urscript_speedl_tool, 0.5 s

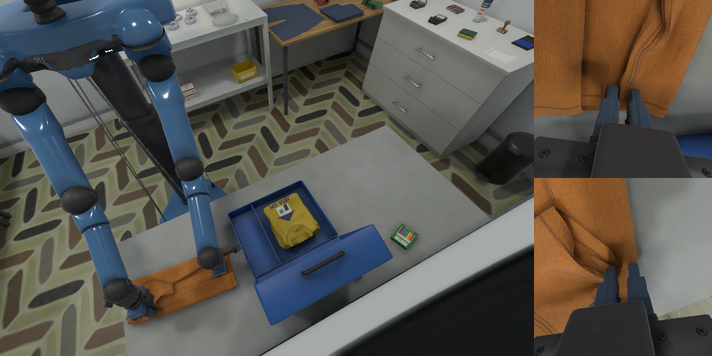R -516 1011 88, 6 98 -18, 30 -19 -93, 14. L -263 1016 259, -5 98 17, -31 -17 94, 14. Base. Camera 1823, -6 83 55, 100 8 0

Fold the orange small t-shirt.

speedl(in_tool([0.002, 0.031, -0.024, -0.16, 0.04, 0.01]), a=5) # right
rq_move(181) # right
speedl(in_tool([0.002, -0.025, -0.037, 0.21, 0.02, -0.14]), a=5) # left
rq_move(186) # left
set_base([0.000, 0.000, 0.000])
